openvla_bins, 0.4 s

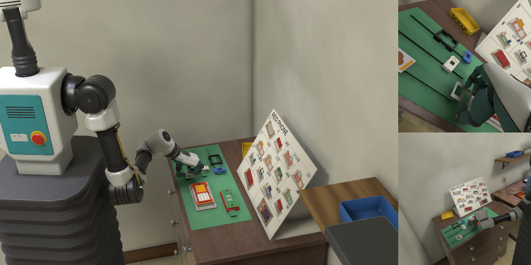R -34 172 2020, 7 86 51, 97 -18 18, 18, tips 17 22 106, 17 68 108, 6 44 68, -10 41 61, -21 40 55. Base. Camera 1196, -5 -86 -51

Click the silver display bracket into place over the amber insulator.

154 153 80 129 133 131 43 128 128 128 128 128 128 128 128 128 128 128 128 128 128 128 128 128 128
